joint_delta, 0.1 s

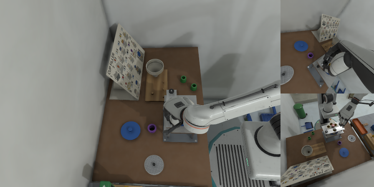R joints -14 1 106 -62 83 67, 572 2 238, 0 0 -100, 44 -90 0, 19, tips 22 47 176, 33 88 178, 8 87 177, -14 61 80, -31 59 72. Torso joints 376. Base. Camera 596 445 1173, 13 -53 -84, -99 -8 -10

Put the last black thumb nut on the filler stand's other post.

R502499504507490506485t500509498i499495498m501496499r500500500l501500501 B500500500
